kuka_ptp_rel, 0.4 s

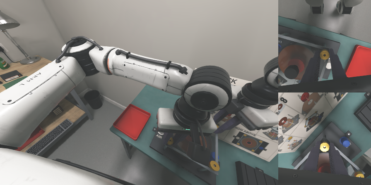R joints 100 58 -93 120 97 -92 133, 389 -238 1002, 0 0 -100, -95 -32 0, 23. L joints 96 2 -87 109 96 -91 -64, 290 -60 1000, 0 0 -100, -15 99 0, 24. Torso joints 393. Base. Head 15 45. Camera 149 21 1365, 69 18 -71, 25 -97 0

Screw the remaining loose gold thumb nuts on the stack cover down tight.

R: PTP_REL {A1 1.93, A2 -0.15, A3 -2.19, A4 -0.03, A5 0.59, A6 0.95, A7 27.52}
R: GRIP(35.0)
L: PTP_REL {A1 -1.39, A2 -0.01, A3 1.15, A4 -0.01, A5 -0.84, A6 -1.45, A7 -30.75}
L: GRIP(35.2)
